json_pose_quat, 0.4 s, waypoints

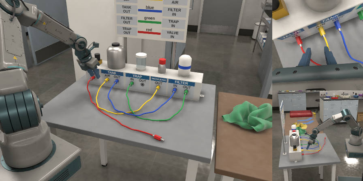R 614 212 941, 43 -1 -90, -5 -100 -1, 36. Base. Camera -237 -601 1450, 75 48 -46, 54 -84 1
{"arm": {"position": [0.614, 0.212, 0.941], "rotation": [0.001, 0.976, -0.024, 0.219], "gripper": 0.036}, "base": [0.000, 0.000, 0.000]}

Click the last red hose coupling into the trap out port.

{"arm": {"position": [0.564, 0.087, 0.945], "rotation": [0.054, 0.944, -0.245, 0.212]}}
